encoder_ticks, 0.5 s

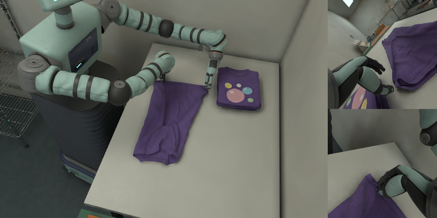R joints 93 4 -82 71 -99 66 128, 370 201 17, 6 -14 -99, -41 90 -15, 3, tips 13 33 103, 18 48 104, 4 50 104. L joints 53 44 -17 67 122 -98 -32, 593 240 63, 4 -18 -98, -23 96 -18, 43, tips 12 -12 105, 18 -67 106, 3 -68 105. Torso joints 223. Base. Camera 804 -663 1018, -27 55 -79, 90 44 0
3107,2092,1117,2856,925,2796,3499,3,13,33,103,18,48,104,4,50,104,2656,2544,1851,2812,3435,928,1681,43,12,-12,105,18,-67,106,3,-68,105,223,0,0,2048

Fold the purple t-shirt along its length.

3102,2102,1121,2866,924,2789,3504,0,14,42,100,18,43,102,3,45,103,2656,2544,1851,2812,3435,928,1681,43,12,-11,105,18,-67,106,3,-68,105,223,0,0,2048
